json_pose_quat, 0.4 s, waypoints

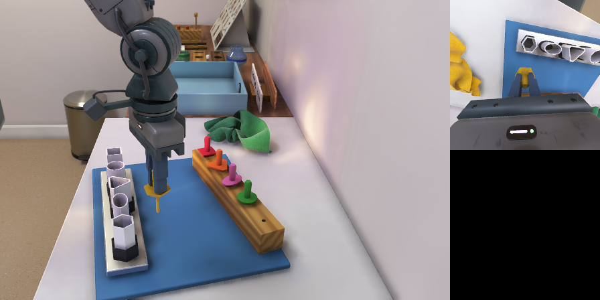R 482 -213 171, -1 1 -100, -28 96 1, 13. Base. Camera 427 -801 552, 24 84 -48, 97 -26 3
{"arm": {"position": [0.482, -0.213, 0.171], "rotation": [0.002, 0.139, -0.990, -0.005], "gripper": 0.013}, "base": [0.000, 0.000, 0.000]}

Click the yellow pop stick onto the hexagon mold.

{"arm": {"position": [0.423, -0.211, 0.168], "rotation": [0.003, 0.079, -0.997, -0.005], "gripper": 0.000}}
